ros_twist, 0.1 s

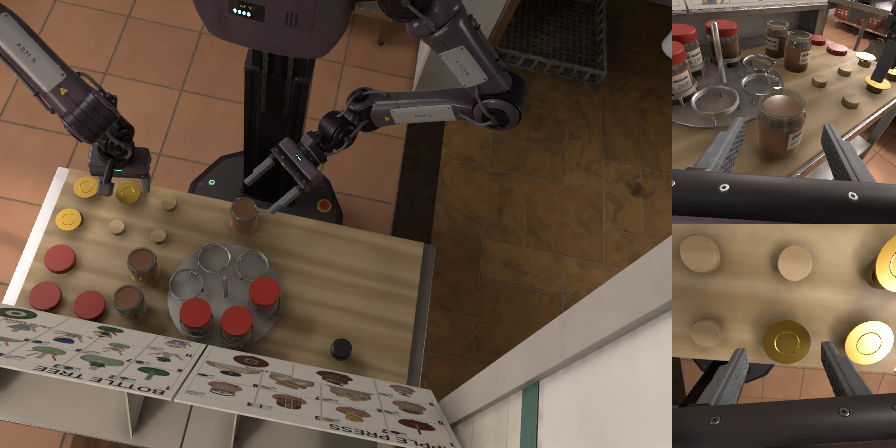R 326 -241 944, 0 0 -100, 17 -99 0, 68. L 292 38 965, 71 -61 -34, -65 -76 1, 72. Base. Camera 948 139 2227, -44 4 -90, -16 98 13

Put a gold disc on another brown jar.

right_twist: {linear: {x: 0.003, y: -0.002, z: -0.027}, angular: {x: 0.00, y: 0.00, z: 0.00}}
right_gripper: {position: 0.068}
left_twist: {linear: {x: 0.037, y: -0.031, z: -0.041}, angular: {x: 0.00, y: 0.00, z: 0.00}}
left_gripper: {position: 0.072}
cmd_vel: {linear: {x: 0.000, y: 0.000}, angular: {z: 0.00}}
